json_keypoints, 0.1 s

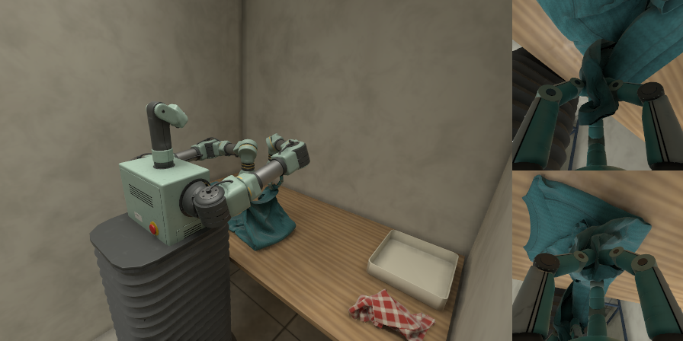R 572 -69 1009, 0 0 -100, -30 -95 0, 2, tips 0 -10 143, 7 3 143, -8 4 143. L 391 -53 1009, 0 0 -100, 95 -31 0, 2, tips 0 12 144, 6 -6 142, -4 -5 141. Base. Camera -364 -707 1531, 73 59 -36, 63 -78 2
{"right": {"points": [571.4, -68.5, 1129.2, 575.1, -58.1, 1009.1, 568.3, -79.3, 1009.2], "thumb": [0.0, -10.4, 143.4], "index": [7.1, 3.5, 142.5], "middle": [-8.2, 3.7, 142.7]}, "left": {"points": [390.8, -52.7, 1128.7, 401.4, -56.3, 1008.7, 380.0, -49.4, 1008.8], "thumb": [0.0, 12.4, 143.7], "index": [6.0, -6.1, 141.8], "middle": [-4.2, -5.3, 140.8]}, "base": [0.0, 0.0, 0.000]}

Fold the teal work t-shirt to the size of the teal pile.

{"right": {"points": [571.6, -66.6, 1127.6, 577.5, -49.4, 1007.5, 566.4, -84.1, 1007.6], "thumb": [0.0, 9.2, 131.2], "index": [-17.6, -9.6, 122.5], "middle": [16.9, -9.2, 123.3]}, "left": {"points": [391.4, -50.4, 1127.2, 406.5, -55.9, 1007.3, 376.0, -46.1, 1007.2], "thumb": [0.0, -8.3, 130.7], "index": [-14.9, 8.9, 123.9], "middle": [14.6, 8.2, 123.9]}, "base": [0.0, 0.1, 0.000]}
